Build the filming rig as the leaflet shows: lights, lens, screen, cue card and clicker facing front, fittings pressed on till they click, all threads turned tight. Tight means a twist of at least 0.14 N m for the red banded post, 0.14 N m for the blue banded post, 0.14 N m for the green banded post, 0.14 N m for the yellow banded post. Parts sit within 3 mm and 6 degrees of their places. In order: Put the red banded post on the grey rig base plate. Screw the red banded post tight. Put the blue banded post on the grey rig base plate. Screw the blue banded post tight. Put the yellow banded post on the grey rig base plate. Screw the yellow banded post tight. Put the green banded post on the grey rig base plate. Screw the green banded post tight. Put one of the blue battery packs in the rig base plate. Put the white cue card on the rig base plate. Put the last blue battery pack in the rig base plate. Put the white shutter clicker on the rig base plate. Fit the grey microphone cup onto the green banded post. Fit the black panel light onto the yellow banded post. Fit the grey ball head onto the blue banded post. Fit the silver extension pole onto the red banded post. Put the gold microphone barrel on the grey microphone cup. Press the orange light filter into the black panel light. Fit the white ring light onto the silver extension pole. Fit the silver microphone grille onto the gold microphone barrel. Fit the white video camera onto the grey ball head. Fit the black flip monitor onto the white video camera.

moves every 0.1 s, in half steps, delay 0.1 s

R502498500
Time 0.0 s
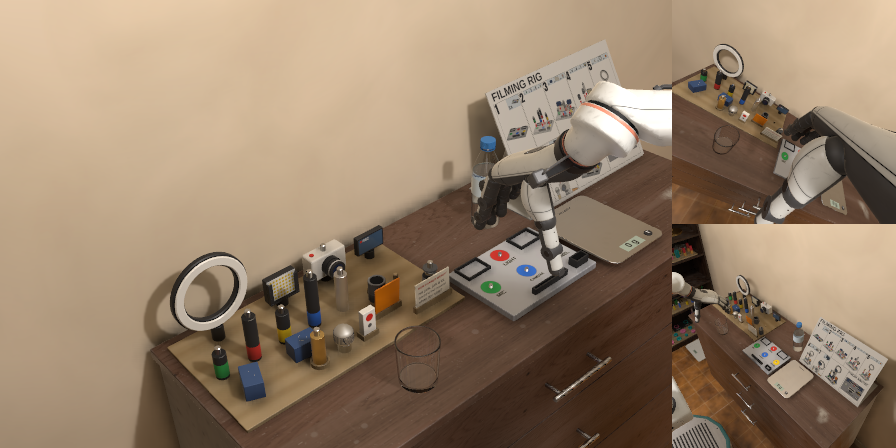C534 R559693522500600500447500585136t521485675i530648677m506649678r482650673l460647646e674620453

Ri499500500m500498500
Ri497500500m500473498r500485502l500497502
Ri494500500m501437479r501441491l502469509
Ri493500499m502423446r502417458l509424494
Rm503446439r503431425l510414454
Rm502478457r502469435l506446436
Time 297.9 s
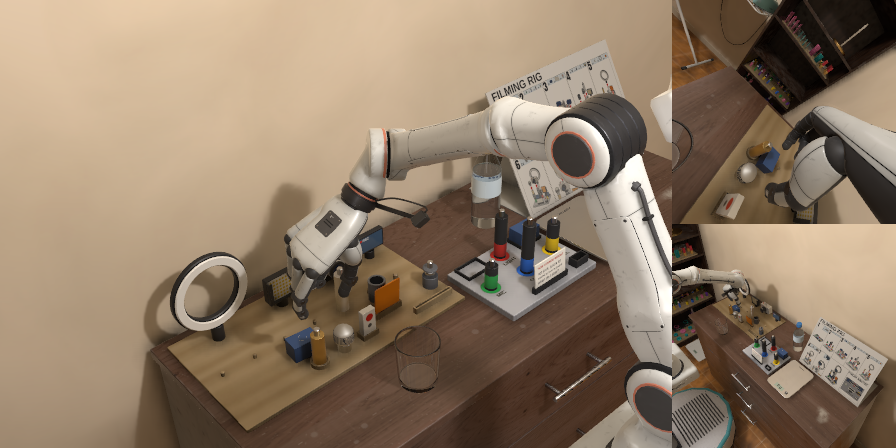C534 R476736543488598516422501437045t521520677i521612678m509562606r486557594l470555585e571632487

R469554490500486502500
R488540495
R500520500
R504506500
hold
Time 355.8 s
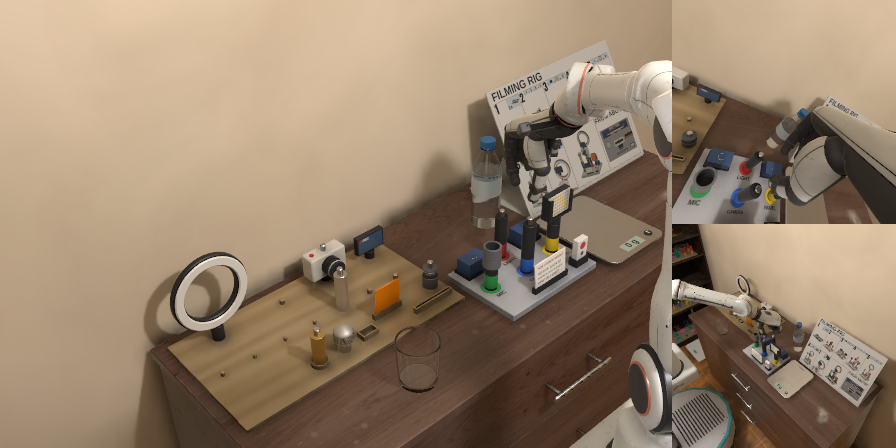C534 R577717601498600502468498595025t521534676i521599678m509562605r486557594l469555585e601621473

R442516479500526500500i500501500
R442516479500524500500
R444516480500524500500
R444516480500526500500
R440518481500528500500
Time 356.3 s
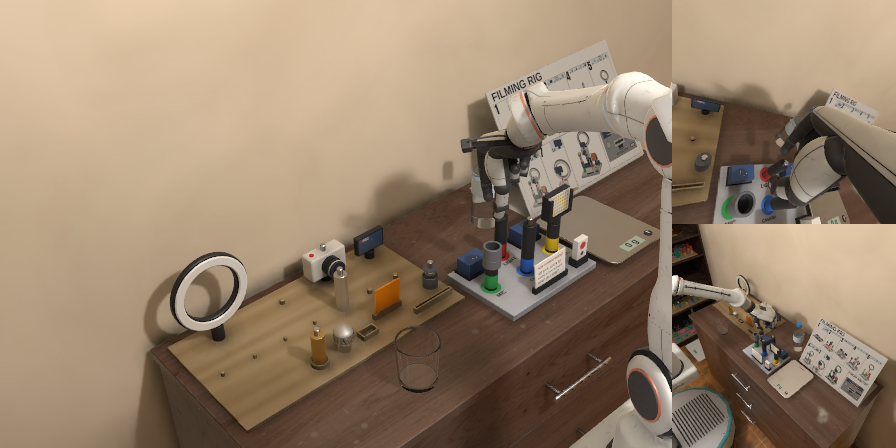C534 R561722596499600502491498600026t521533676i521600678m509562606r486557594l469555585e598621470

R436520479500528498500
R428524476498532498500
R420530474498536500500
R418540472498536500500
R426548474498532500500
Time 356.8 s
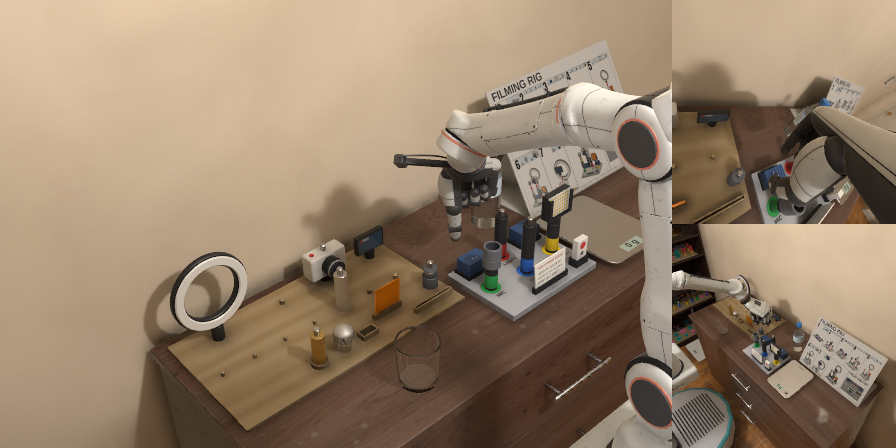C534 R541729589500600501521499598026t521533676i521600678m509562606r486557594l469555585e591622474

R446554480500524500500
R467552489500516500500
R486540495
R498522498
R504508498
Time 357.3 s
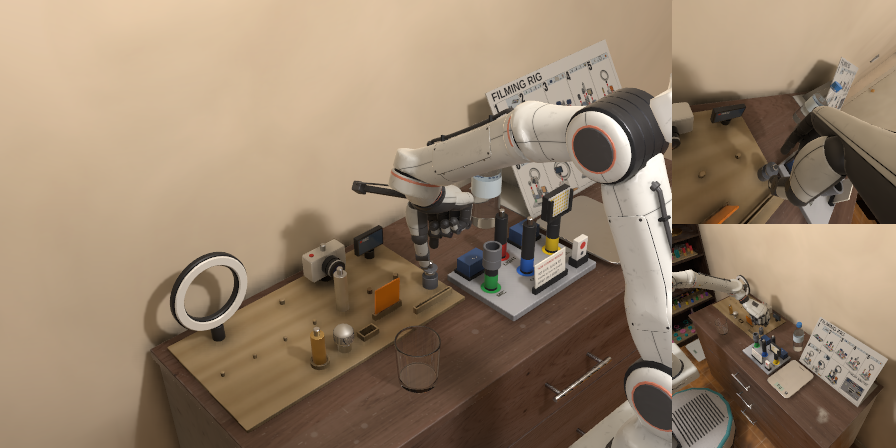C534 R530742586501600500537499593026t521533676i522600678m509562606r486557594l469555585e579627483

hold
hold
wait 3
R504498500
hold
R502498500
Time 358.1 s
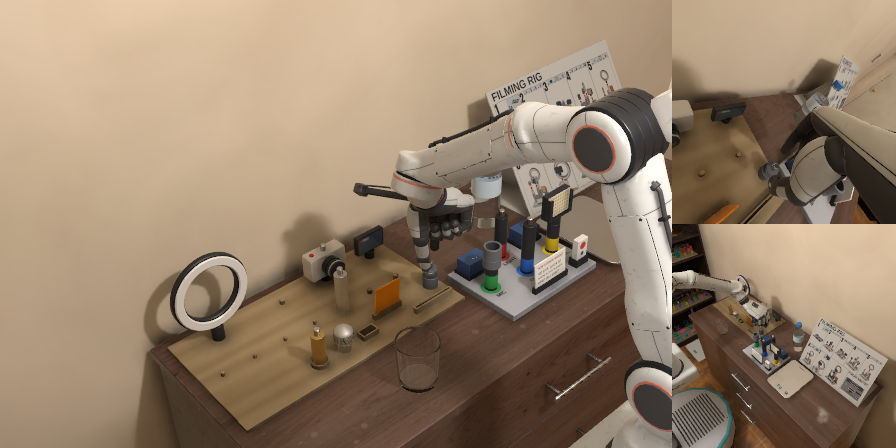C534 R531743586501600500537499593026t521533676i522600678m509562606r486557594l469555585e579627483

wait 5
R502508498
R502520498498500502500
R502532498
R502538500
R502540498
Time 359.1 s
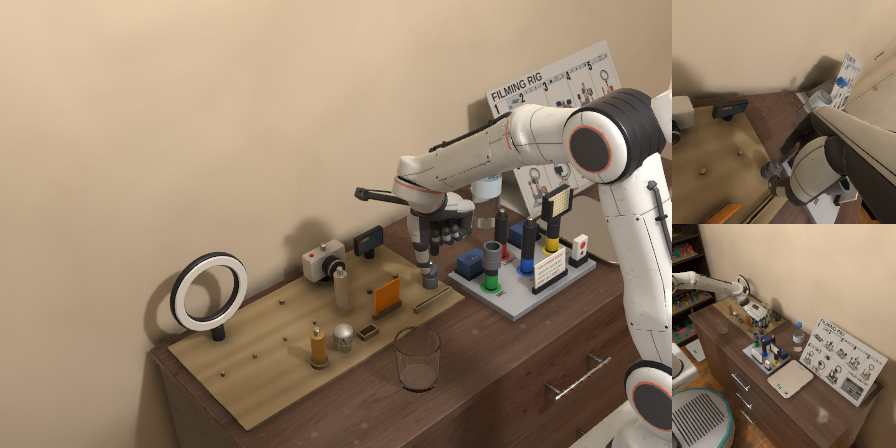C534 R531747586500600499537501593026t521533676i522600678m509562606r486557594l469555585e578628484

R502538498
R502532498
R502522500
R502510500
hold
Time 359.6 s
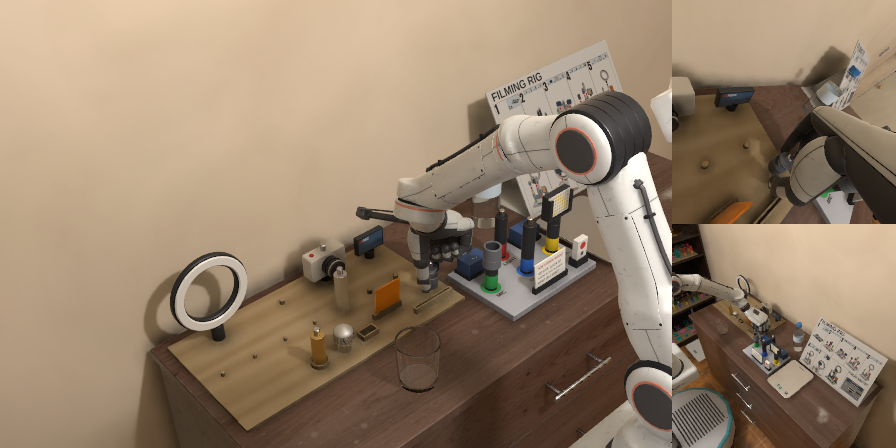C534 R531756586500600499537501593026t521533676i522600678m509562606r486557594l469555585e575631488

hold
Rt501502500i500498500
Rt501505500i500496500
Rt500504500i500496500
Rt500504500i500496500
Rt500503500i500496500
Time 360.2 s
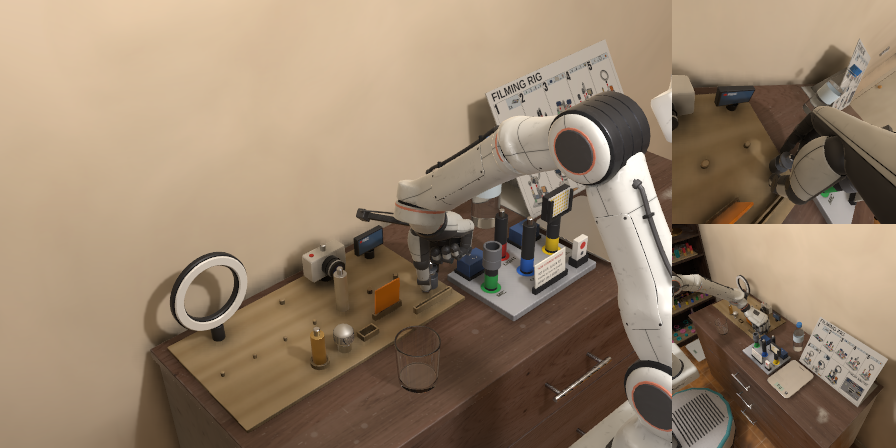C534 R531757586500600500537501593021t522537676i522597678m509562605r486557594l469555585e575631488

R502498498t500503500i500496500
Rt500503500i500495500
Rt500503500i500495500
Rt500504500i500495500
Rt500503499i500496499m500500499r500500499l501500499
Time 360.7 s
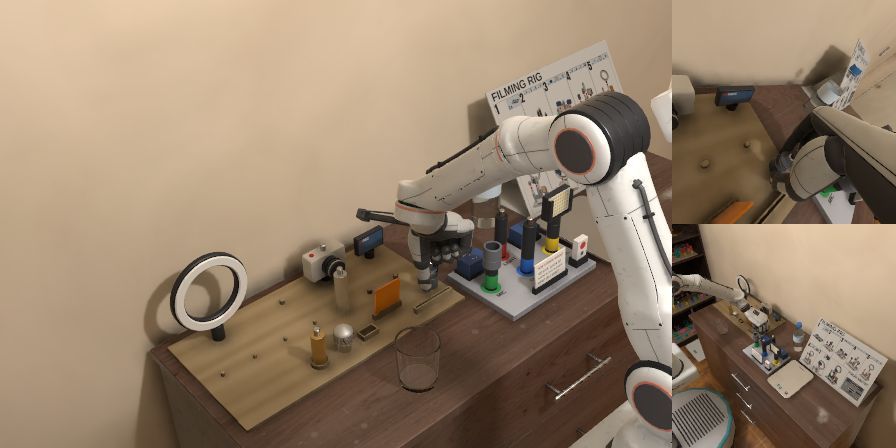C534 R531757586500600500537500593015t522541677i522592678m509562605r486557594l469555585e575631488

Rt500511497i501489496m500500496r500501496l501501497
Rt501519495i502482494m500499495r500500496l501501496
Rt502521494i503481494m500500495r500500496l501501496
Rt502521494i503481494m500500495r500500496l501501496
Rm500500496r500500496
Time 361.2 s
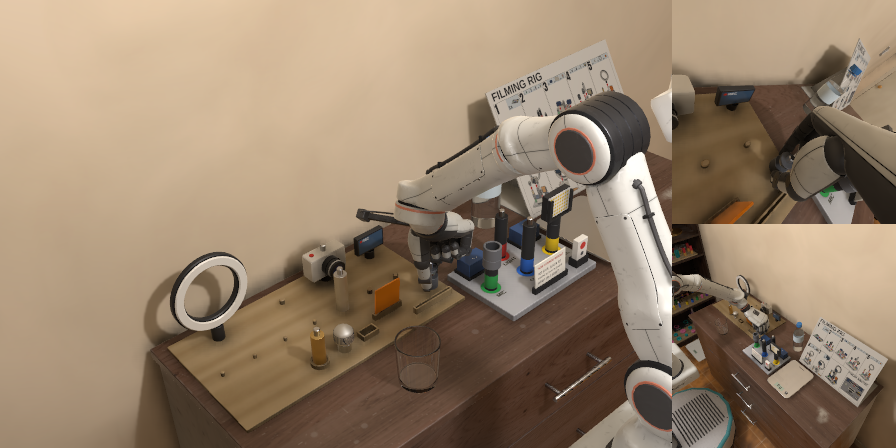C534 R531757586500600500537501593012t521542676i522589678m509562600r486557589l470557580e575631488

Rm500500496r500501496l500501497
Rm500500496r500501496l500500497
R502496500m500500496r500501496l500501497
R502484500m500500496r500501496l500501497
R502470500m500501496l500501497
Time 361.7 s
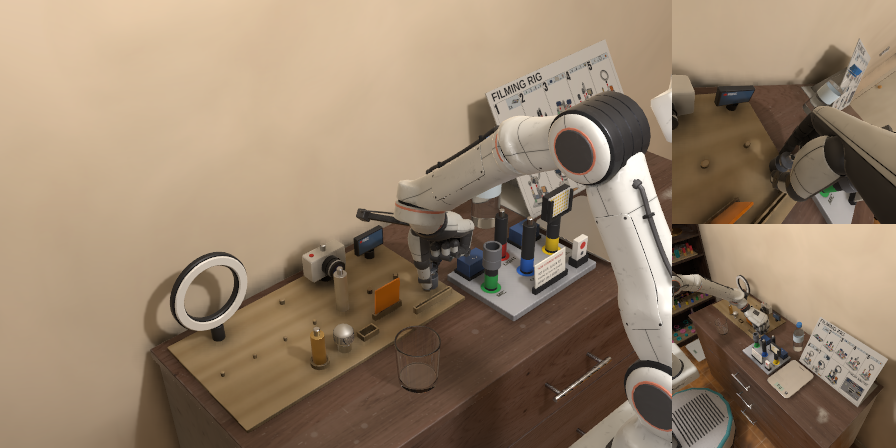C534 R531757586500600499537501593012t521542676i522589678m509562593r486558583l470558575e575631488

R508448499500496500500r499502498l500501498
R520432502500492500500
R543418509500482500500m500501499r499502499
R561418513500470500500
R576420516500464500500
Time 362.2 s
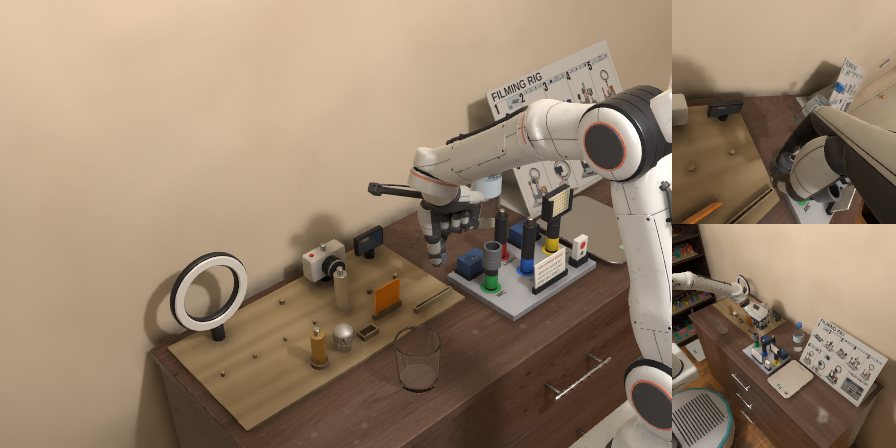C534 R537740587500600500527500596013t521542676i522589677m509563590r486560580l469559573e582626481

R580426516500464500500
R577436512500466500500
R569448509500468500500
R565456505500472500500
R562462501500474500500
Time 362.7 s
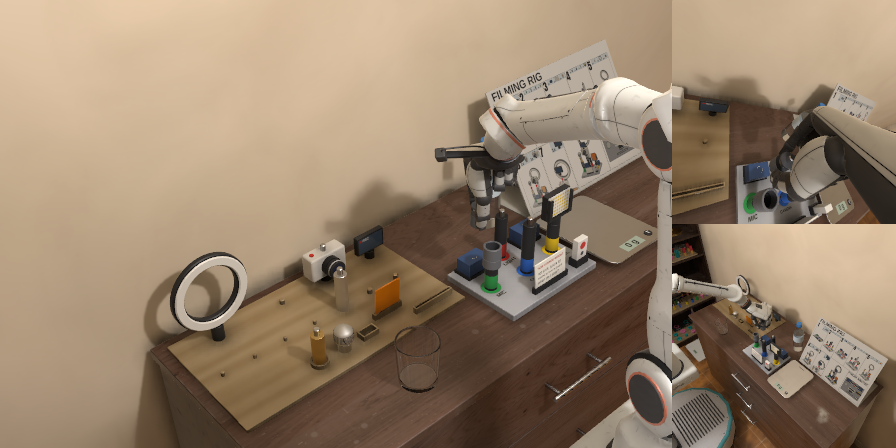C534 R556723591500600500495500600013t521542676i522589677m509564589r486560580l469559573e596621469

R560466497500474500500
R562468499500472500500
R564472499500472498500
R562478499500472498500
R552498498500478500500
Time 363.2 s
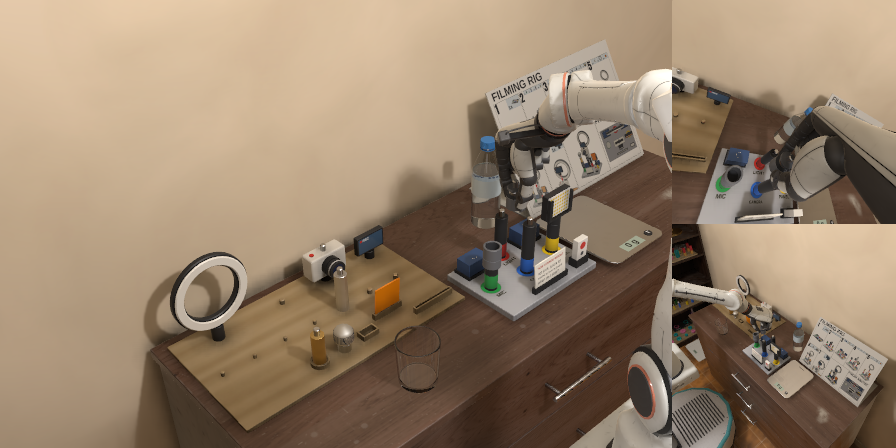C534 R573715591500600500470500595013t521542676i522589677m509564589r486560580l469559573e601620463

R538518499500484500500
R520528498498490500500
R506526498
R502514498
hold
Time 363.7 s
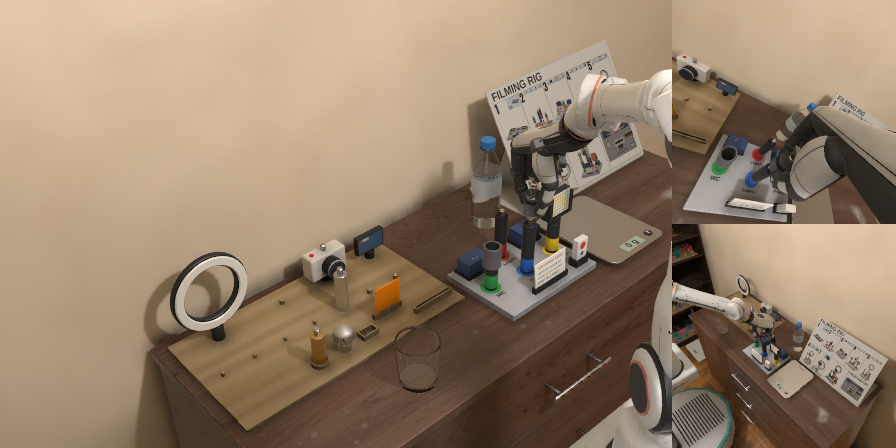C534 R580720590500600499460500592013t521542676i522589677m509564589r486560580l469559573e602620465

R500498498
hold
hold
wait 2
R500500500
hold
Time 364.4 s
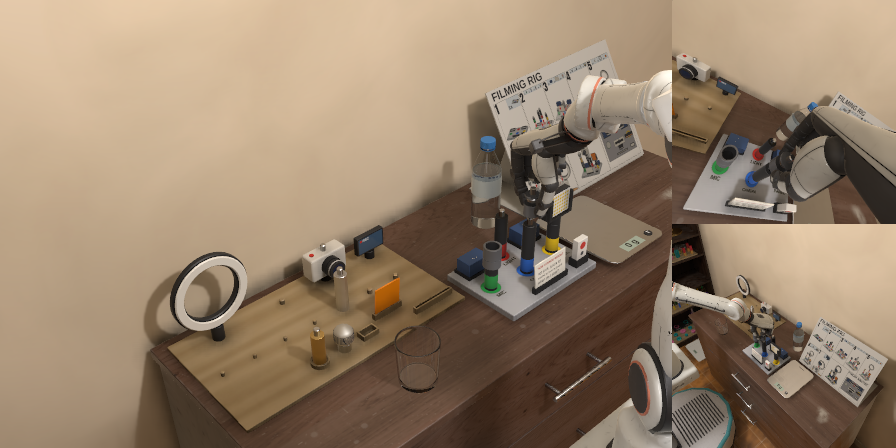C534 R580720590500600500460500592013t521542676i522589677m509564589r486560580l469559573e602620465

hold
R500498498
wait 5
R500502500
R498508500500500498500
R498510500
R500508498
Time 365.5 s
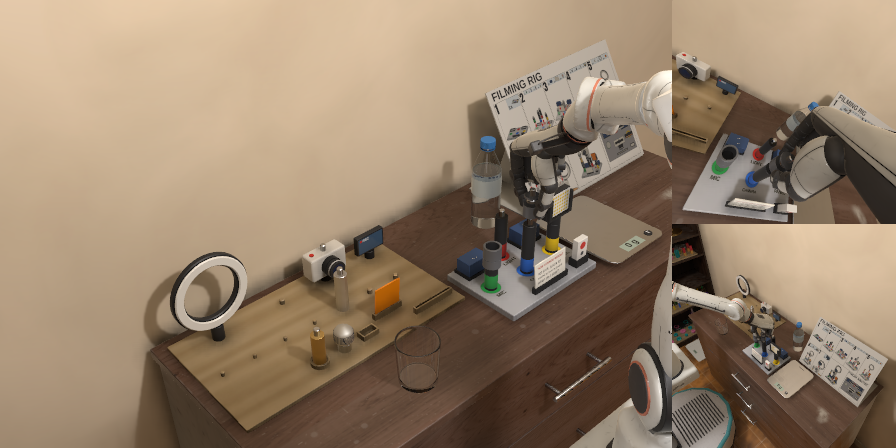C534 R580721590500600500460501592013t521542676i522589677m509564589r486560580l469559573e602620466

R500506498
R500506498
R500504498
R502502498502500500500
hold
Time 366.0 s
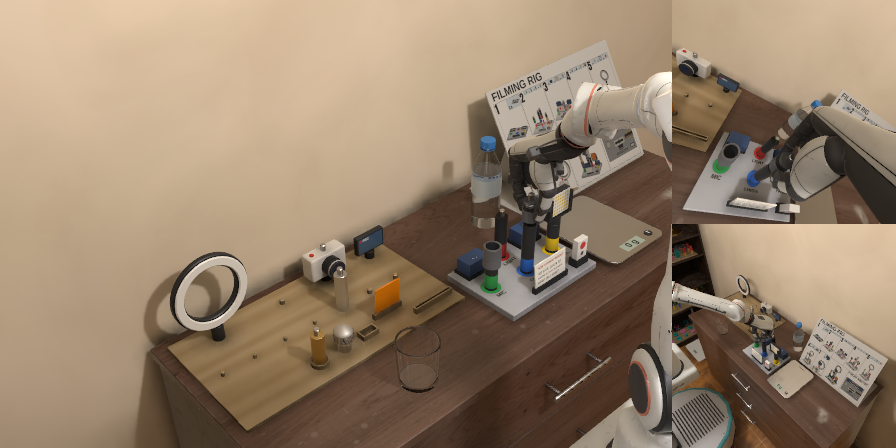C534 R580723590501600499460501592013t521542676i522589677m509564589r486560580l469559573e602620467

R500500500
R500500500
hold
Rt503525492i504477492
Rt504537486i506465486
Rt505539485i507464485
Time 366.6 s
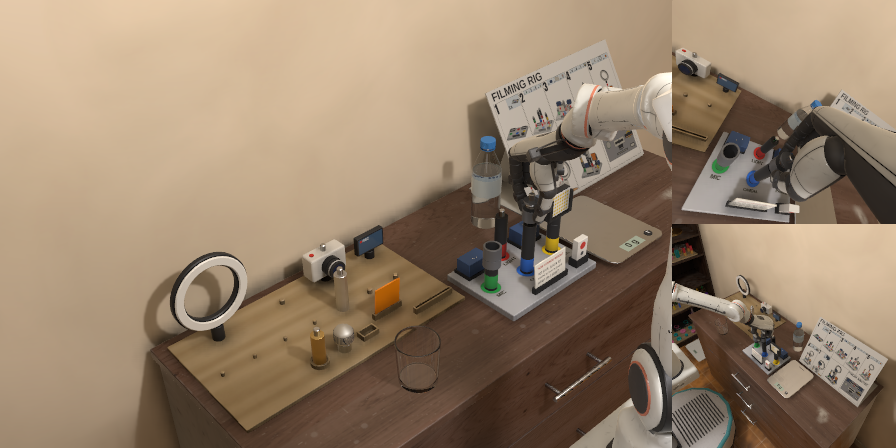C534 R580724590501600500460500592013t521542676i522589677m509564589r486560580l469559573e602620466

R500506498t505539485i507463485r500501499
R500516498
R500524498
R500530500
R500534498498500500500
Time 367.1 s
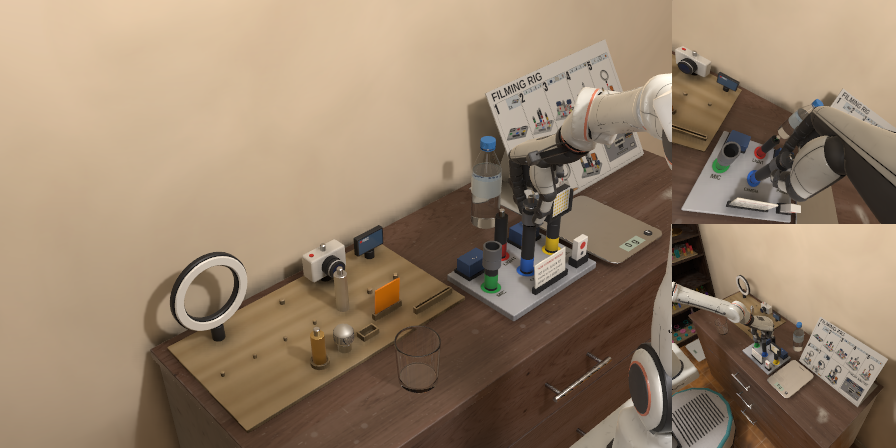C534 R580725590501600501460500592012t521543676i522589677m510564589r486561580l469559573e602620467

R500532498
hold
R500520498
hold
hold
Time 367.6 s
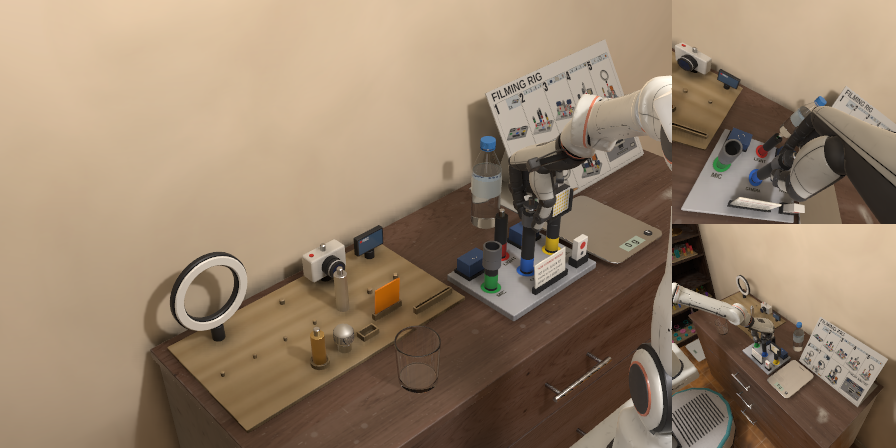C534 R580728591500600500460500592010t522544676i522588677m510564589r486561580l469559573e602620469

R500512498
R500508498
R500502498
R500500498t503529490i505472489
R500498498t501510497i502490497
Rt500499500i500501500
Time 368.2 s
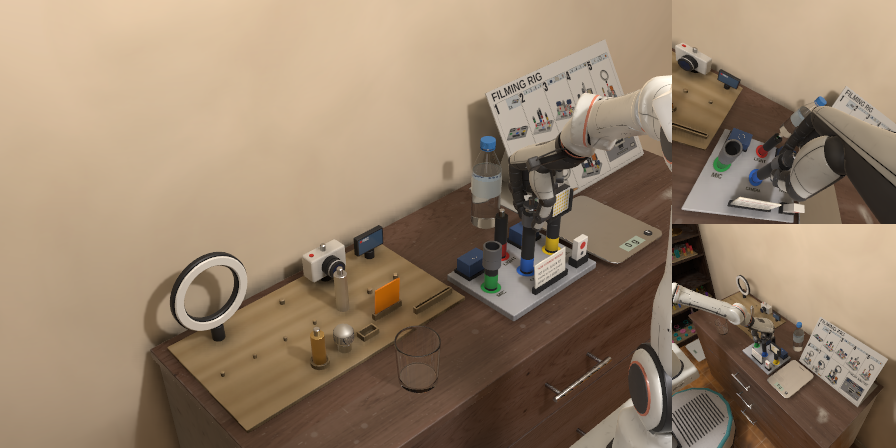C534 R580728590501600500460500592011t522544676i522588677m510564589r486561580l469559573e602621468

Rt500499500i500501500
Rt500499500i500501500
Rt500498500i500501500
Rt500494500i500505500m500499502r500499502l500499502
Rt500493500i500507500m500500503r500500505l500500504
Rt500495500m500499510r500498505l501497507
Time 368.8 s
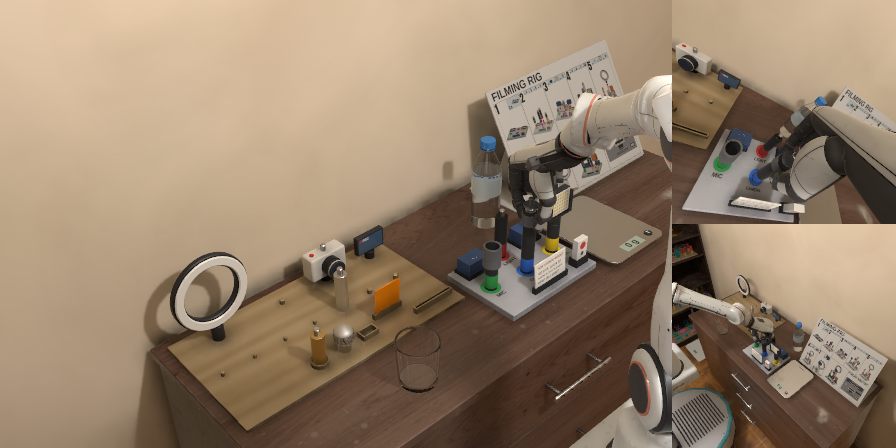C534 R580728590501600500460501592017t522540676i522592678m510563590r486561580l469559573e602620468

Rt500499500m499501510r500497509l501499504
Rm499501507r500498507l501497505
Rm499501507r500499507l501499505
Rm500500506r500500503l501498504
Ri499499500m500500507r500500502l500500503
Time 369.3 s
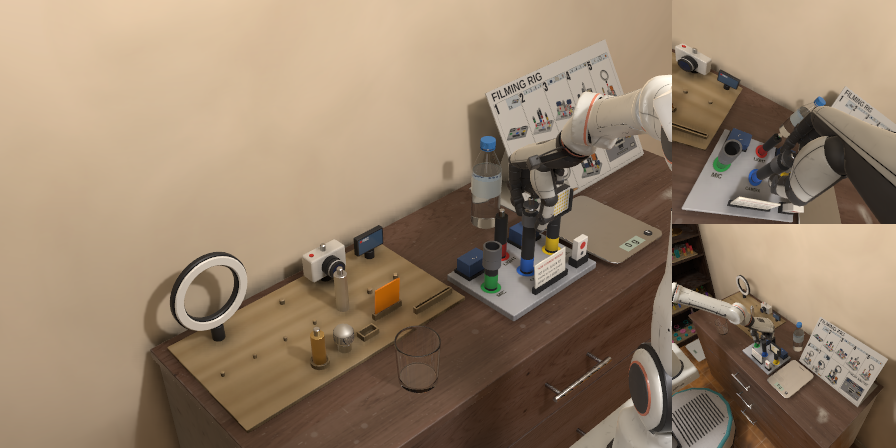C534 R580727590500600500460500592024t521535676i522599678m509563599r486557591l469556582e602620468

Rm500500508r500500501
R498502498m500500508
R500488498
R500474498m500500503l501500500
R500454500m500499501
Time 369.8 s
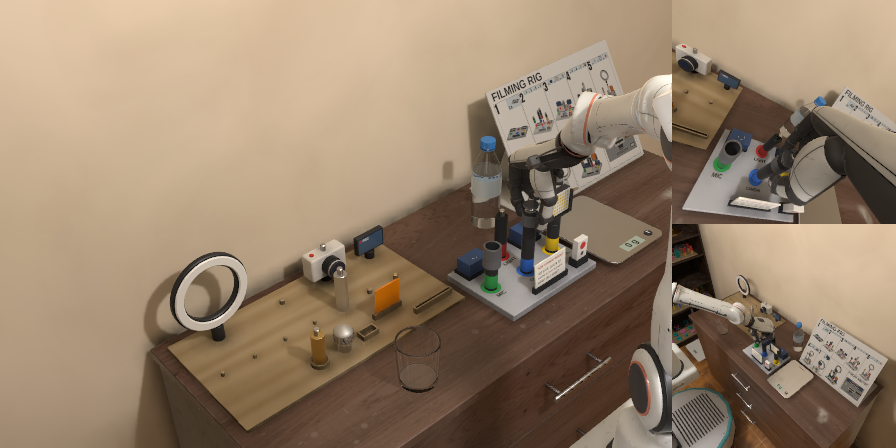C534 R580727590500600499460501592023t521535676i521598678m509562610r486557594l469556585e602620468

R500438500m500499499
R498430500m500500496
R492438497m500501495
R467452491500496500500m500500497
R439470485500494500500t500497500i500503500
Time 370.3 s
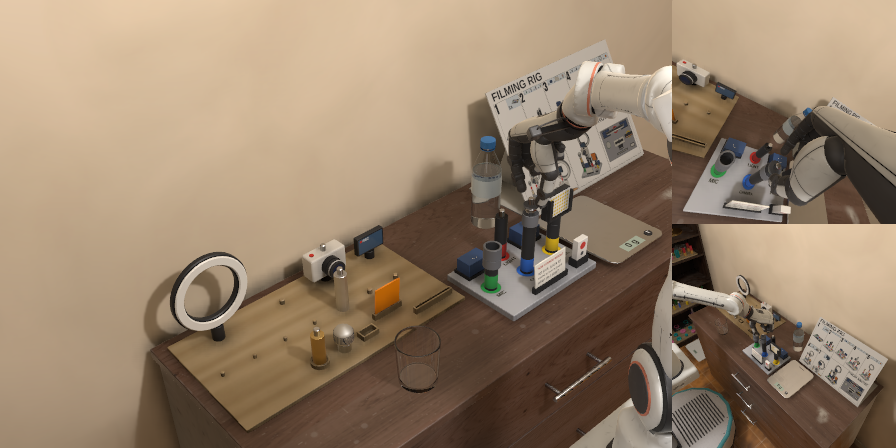C534 R579712590501600500460500592023t521535676i521597678m509562607r486557594l470556584e602620462

R412490481500492500500m500500499
R398504478500492500500
R396514478500492502500
R394518476500492502500
R396520476500490502500
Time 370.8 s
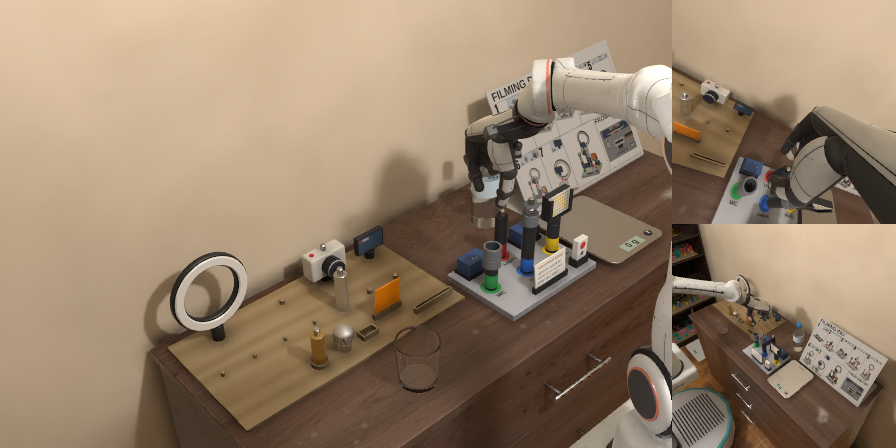C534 R556710586501600500454500589027t521533676i522600678m509562605r486557594l470556584e600620462

R396520476500490502500
R398520478500492502500
R394520476500492502500t500501500i500499500
R396520476500492504500t501507499i501494499m500500499r500500499l500500499
R396518476500490504500t500501500i500499500m500499500r500499500l501500500
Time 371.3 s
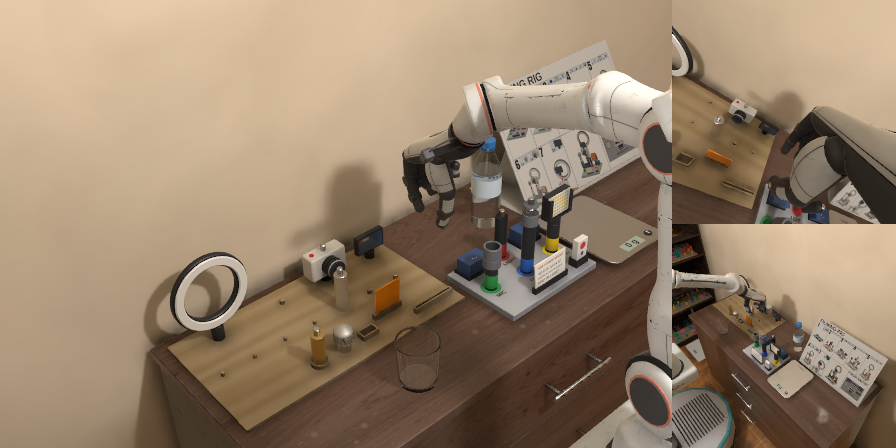C534 R527715580502600500447501585027t521533676i522600678m509562605r486557594l470556584e595621468

R398518478500490502500t501508499i501492499m500500499r500500499l500500499
R398520478500492502500t499497501i499502501m500500501r500500501l500500501
R398528476500492504500t500506499i500494499m500500499r500500499l500500499
R404534478500492504500t499495501i499504501m500500501r500500501l500500501
R424542484500494502500
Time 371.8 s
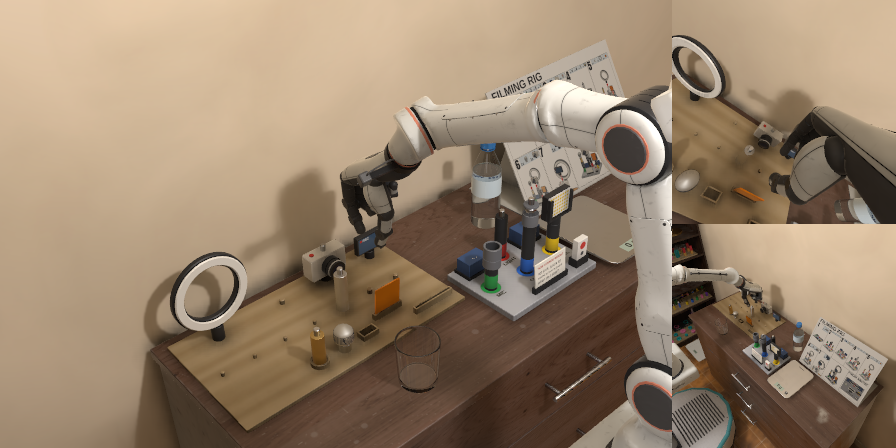C534 R499721574501600500440501580020t522537676i522596678m509562605r486557593l470556584e585624475

R447548488500496502500i499505501
R473542494
R494528498
R504512500
hold
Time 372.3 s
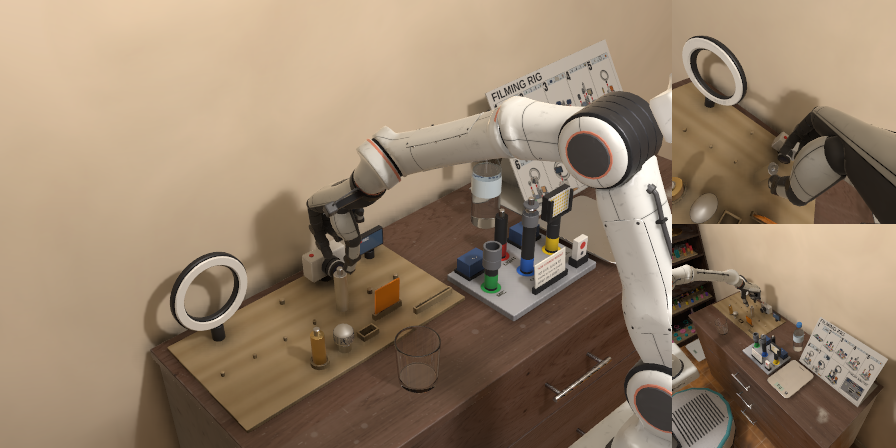C534 R485732572501600500438501578025t521534677i521599678m509562605r486557594l469556585e576627481

hold
hold
hold
R504498502
hold
hold
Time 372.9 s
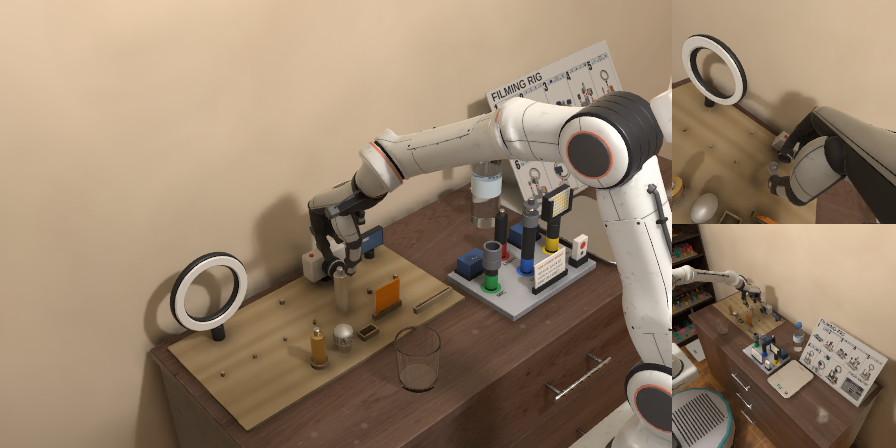C534 R486733572501600500438500578025t521534677i521599678m509562605r486557594l469556585e576627481

hold
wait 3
R504510500t500504499i500496499
R504522500500498502500t501510498i501490498m500500497r500500497l501500498
R502536498t500504499i500496499m499500500r500500499l501500500
R502540498t501509498i501492498m500500497r500501497l501500497
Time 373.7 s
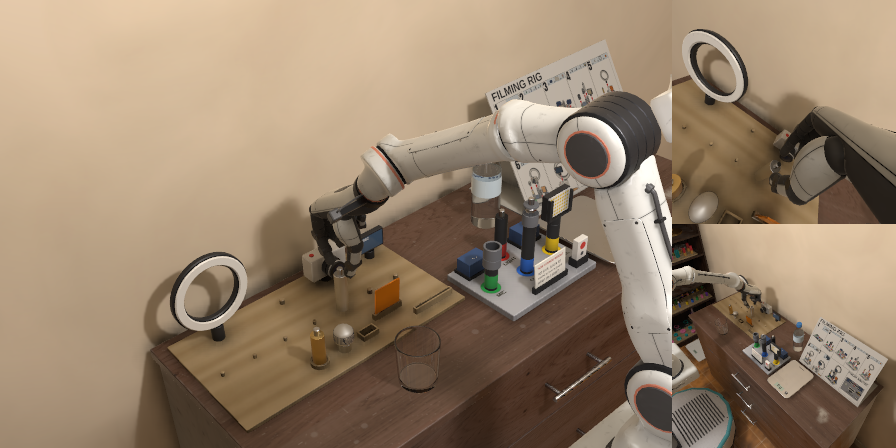C534 R486736572500600500437500578016t522540675i522593677m509562604r486557593l470556584e576628481

R502536498t499496501i499504501m500500502r500500501l500500501
R502526500
R504514500t499494502
hold
hold
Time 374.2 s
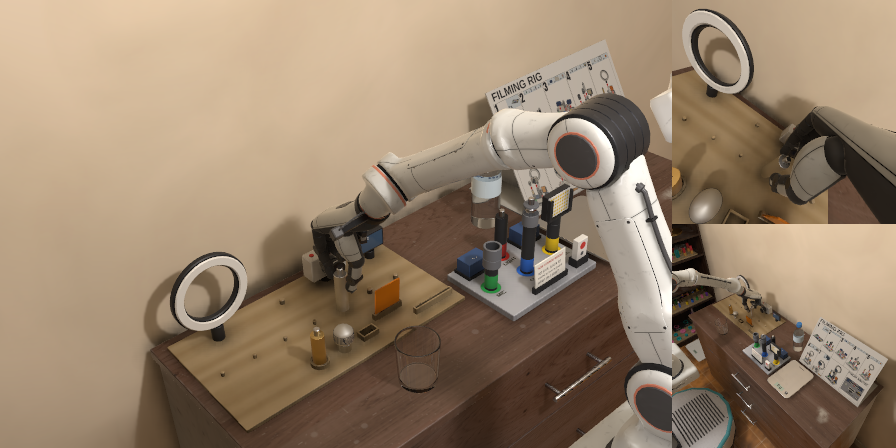C534 R486744572500600500437500578021t521537676i521596678m509562605r486557593l470555584e574629484

Rt501504500i500498500
Rt501507500i500496500
Rt500506500i500496500
Rt500505500i500495500
Rt500504500i500495500
Rt500504500i500495500
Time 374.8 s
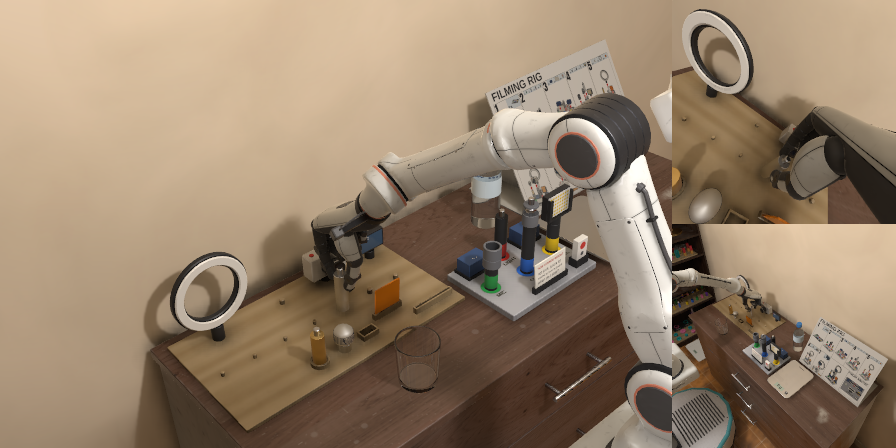C534 R486744572500600500437500578012t521543677i522592678m509562605r486557593l470555585e574629484

Rt500499500i500495500
Rt500507498i501493498m500500499r500500499l501500499
Rt501515495i502486495m500500495r500500496l501500496
Rt502523493i503481493
Rt502521493m500500495r500500496l501501496
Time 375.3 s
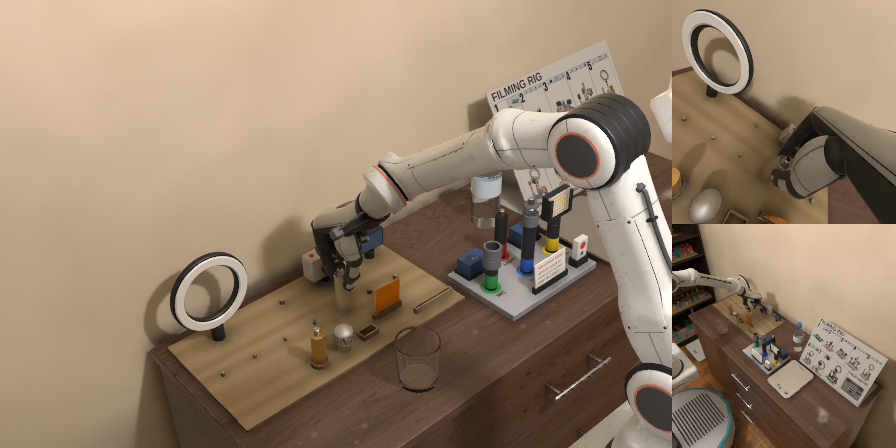C534 R486744572500600500437500578008t521545676i522588678m509562604r486557592l470556583e574629484

Rt502521494m500500495r500500496l501501496
Rr500500496
Ri503481494m500500496r500501496l500501497
Rm500500496r499501496l500501497
R502496498
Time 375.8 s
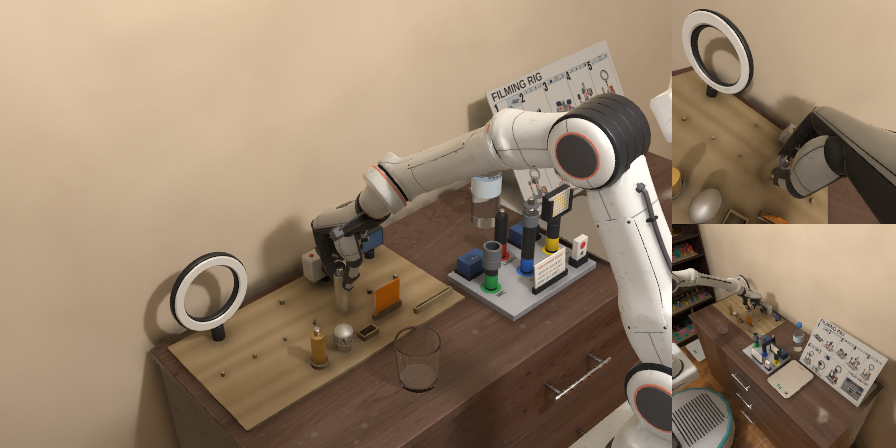C534 R486744572500600500437500578007t522546676i522588678m509562597r487557585l470557577e574629484

R502484498m500500496r499501497l500501497
R504470500m500500496r500501497
R514450505500502500500
R531440512m499502498r500502498l500501499
R558434523500504500500
